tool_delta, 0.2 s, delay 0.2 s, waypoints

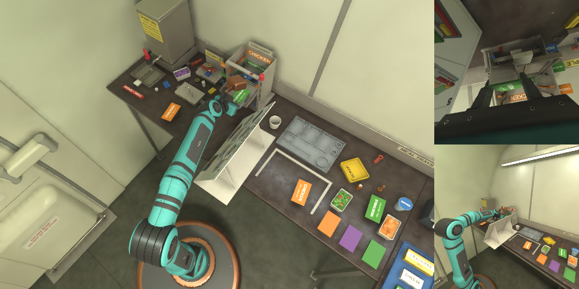R 28 1020 774, 52 56 64, -78 0 63, 56. Base. Camera 2041, -6 88 47, 100 6 0

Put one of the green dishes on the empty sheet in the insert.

R476500529500499500497 B500500500
